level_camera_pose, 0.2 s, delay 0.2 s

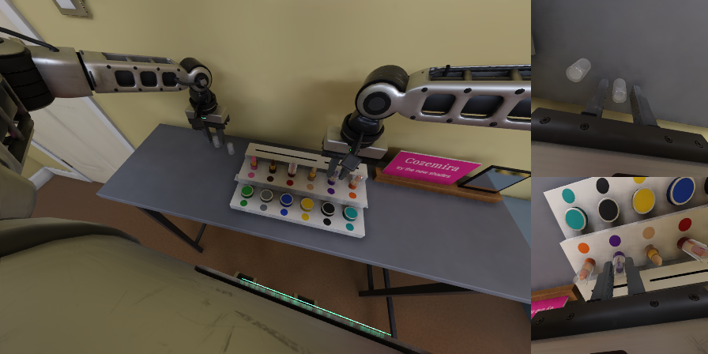R 177 356 262, 0 100 1, -97 0 24, 19. L -167 416 443, 0 100 1, -97 0 24, 35. Base. Head 18 55. Camera 444, 0 82 57, 100 0 0
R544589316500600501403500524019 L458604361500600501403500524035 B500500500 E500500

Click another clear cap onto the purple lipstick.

R544589316500600500403500524009 L458604361500600500403500524035 E499499
